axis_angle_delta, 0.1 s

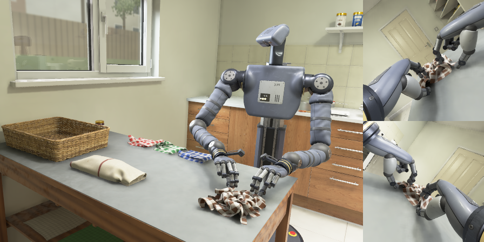R 657 -42 29, 58 34 -74, 64 37 67, 33, tips 15 23 125, 23 71 125, 6 72 125, -10 40 66, -21 39 59. L 665 54 30, 62 -26 -74, -69 28 -67, 34, tips 15 -22 124, 24 -72 126, 7 -71 126, -10 -40 66, -21 -39 60. Base. Camera 1599 169 463, -89 -40 -21, -42 91 4

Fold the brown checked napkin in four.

right position: 0.6 0.3 -0.1; gripper: 3.5; thumb: -0.1 -0.3 0.0; index: 0.0 0.0 0.0; middle: 0.0 0.0 0.0; ring: 0.0 0.1 0.0; little: 0.0 0.0 0.0
left position: 0.6 -0.1 -0.1; gripper: 3.5; thumb: -0.1 0.1 -0.1; index: 0.0 0.0 0.0; middle: 0.0 0.0 0.0; ring: 0.0 0.1 0.0; little: 0.1 0.0 -0.1
base: 0.0 0.0 0.0
